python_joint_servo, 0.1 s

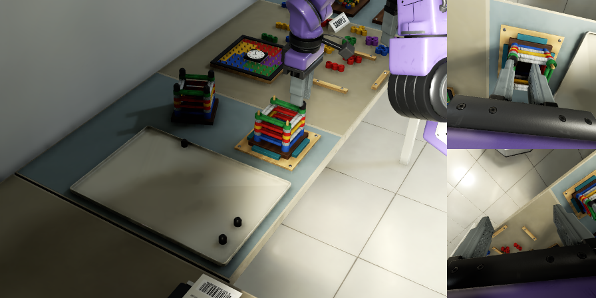R joints 151 10 56 112 -13 -73 88, 359 7 1042, 0 0 -100, 0 100 0, 94. L joints 154 -11 0 122 27 -39 29, 427 219 912, 0 0 -100, -48 88 0, 25. Torso joints 724. Base. Camera -454 886 1622, 69 -37 -62, -48 -88 0
right.servo_j([2.629, 0.169, 0.974, 1.954, -0.227, -1.281, 1.537])
right.gripper.move(0.094)
left.servo_j([2.694, -0.185, 0.005, 2.123, 0.473, -0.676, 0.512])
left.gripper.move(0.025)
torso.move(0.724)
base.move(0.000, 0.000, 0.000)

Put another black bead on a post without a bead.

right.servo_j([2.629, 0.167, 0.974, 1.954, -0.226, -1.281, 1.538])
left.servo_j([2.758, -0.090, -0.108, 2.251, 0.403, -0.614, 0.381])
